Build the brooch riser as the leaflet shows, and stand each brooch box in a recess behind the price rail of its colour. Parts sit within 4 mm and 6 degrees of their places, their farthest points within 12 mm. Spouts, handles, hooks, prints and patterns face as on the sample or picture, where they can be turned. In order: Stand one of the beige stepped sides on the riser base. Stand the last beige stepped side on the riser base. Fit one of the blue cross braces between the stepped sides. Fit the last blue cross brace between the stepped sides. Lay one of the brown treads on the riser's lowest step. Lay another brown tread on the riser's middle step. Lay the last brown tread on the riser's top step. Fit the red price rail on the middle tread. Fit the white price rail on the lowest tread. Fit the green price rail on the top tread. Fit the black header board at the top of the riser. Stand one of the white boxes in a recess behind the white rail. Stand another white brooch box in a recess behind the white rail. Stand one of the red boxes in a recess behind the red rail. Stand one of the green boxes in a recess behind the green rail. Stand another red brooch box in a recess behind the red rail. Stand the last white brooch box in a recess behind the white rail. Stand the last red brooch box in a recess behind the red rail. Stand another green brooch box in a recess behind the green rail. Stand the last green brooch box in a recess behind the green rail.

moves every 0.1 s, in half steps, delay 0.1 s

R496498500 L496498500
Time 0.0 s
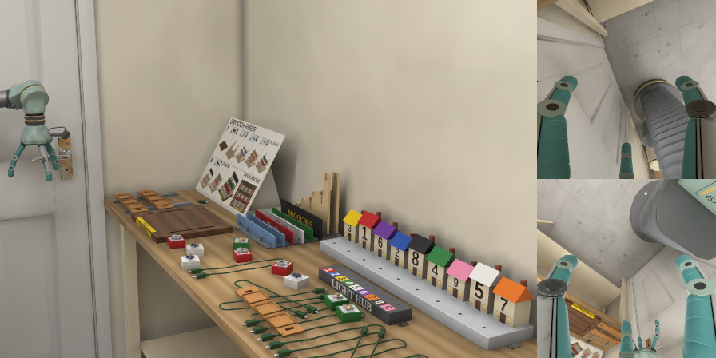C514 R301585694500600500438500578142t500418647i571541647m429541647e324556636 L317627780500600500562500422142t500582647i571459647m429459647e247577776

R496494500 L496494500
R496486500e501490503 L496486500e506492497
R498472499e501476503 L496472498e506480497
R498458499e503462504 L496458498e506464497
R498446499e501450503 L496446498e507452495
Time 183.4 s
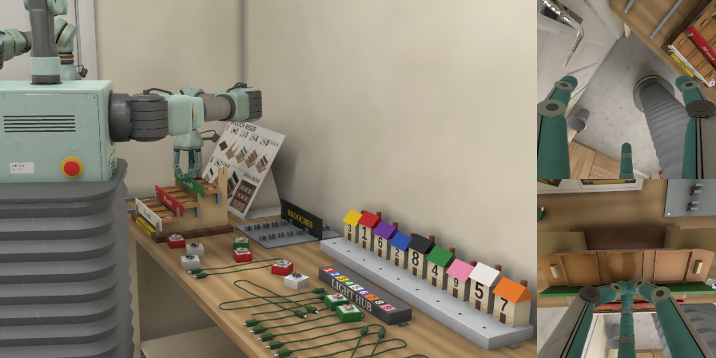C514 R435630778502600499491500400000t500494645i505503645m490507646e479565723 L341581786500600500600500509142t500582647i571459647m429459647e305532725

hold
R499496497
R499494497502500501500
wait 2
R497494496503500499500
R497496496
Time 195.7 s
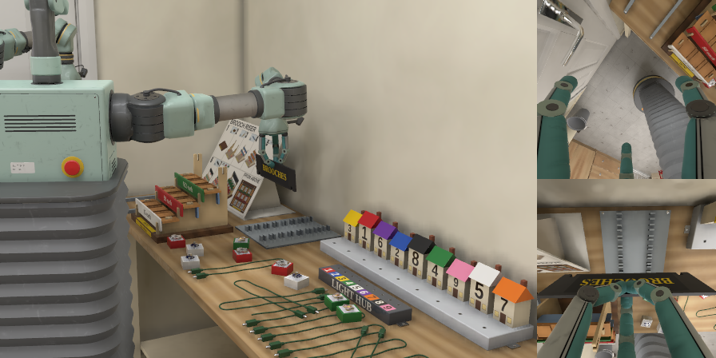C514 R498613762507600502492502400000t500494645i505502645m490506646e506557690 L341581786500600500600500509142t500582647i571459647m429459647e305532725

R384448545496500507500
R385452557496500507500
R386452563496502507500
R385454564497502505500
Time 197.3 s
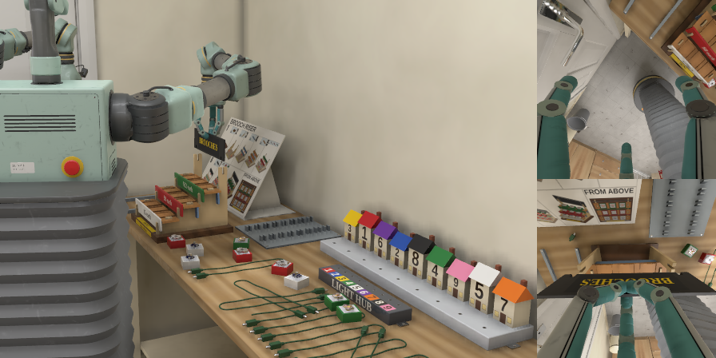C514 R450598786498600496491496401000t500494645i505502645m490506646e478547722 L341581786500600500600500509142t500582647i571459647m429459647e305532725

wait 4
R498500495501500498500
R498504495504500497500
R499510493504498497500
R499512493504498497500
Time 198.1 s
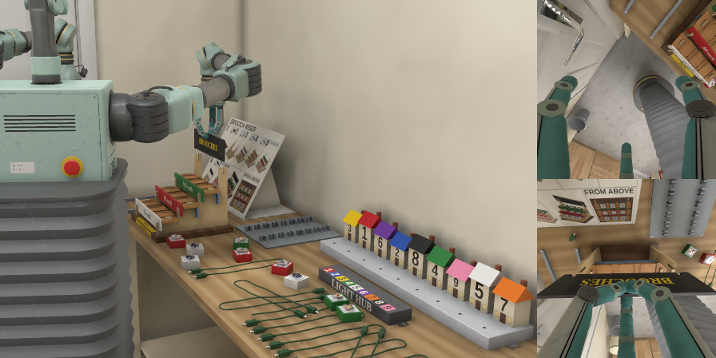C514 R450599786498600497491496400000t500494645i505502645m490506646e478548722 L341581786500600500600500509142t500582647i571459647m429459647e305532725

R499512493504498497500
R499508493
R498504495
hold
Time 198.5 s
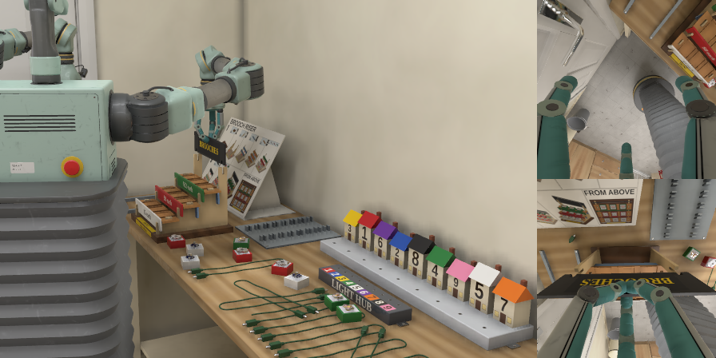C514 R451601785500600499492499400000t500494645i505502645m490506646e480549721 L341581786500600500600500509142t500582647i571459647m429459647e305532725

hold
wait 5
R497498496
R496502498
R496506498
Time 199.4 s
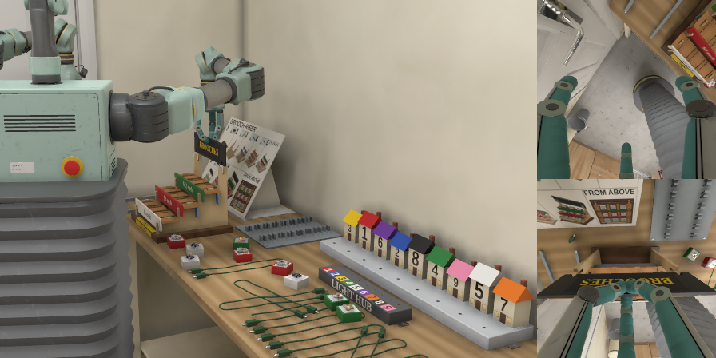C514 R451602785500600499492499400000t500494645i505502645m490506646e480550721 L341581786500600500600500509142t500582647i571459647m429459647e305532725

R496510498
R497514496
R497518496
R497522496
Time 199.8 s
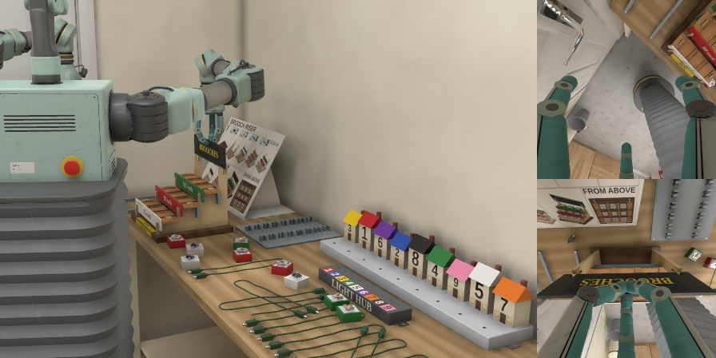C514 R450604785500600499492499400000t500494645i505502645m490506646e480551721 L341581786500600500600500509142t500582647i571459647m429459647e305532725

R497526496
R499528497
R499528497
R499526497
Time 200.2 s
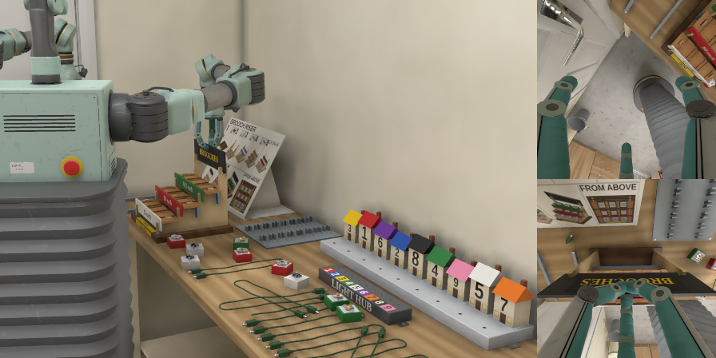C514 R450608785500600499492499400000t500494645i505502645m490506646e481553721 L341581786500600500600500509142t500582647i571459647m429459647e305532725

R498520495
R497514496t500524483m534479469
hold
hold
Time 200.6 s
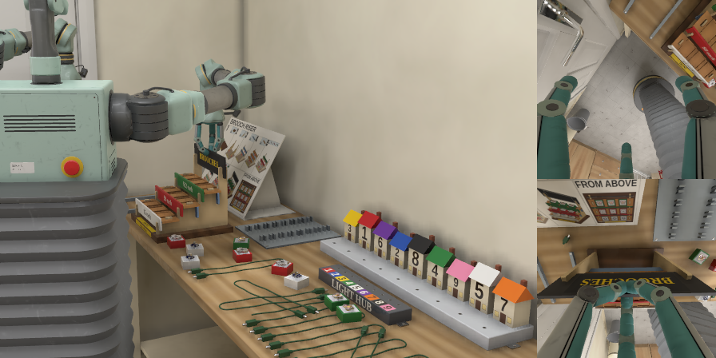C514 R450611785500600499492499400000t500494645i505502645m490506646e481555721 L341581786500600500600500509142t500582647i571459647m429459647e305532725

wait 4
R498500499
hold
R497500501
hold
R496502500
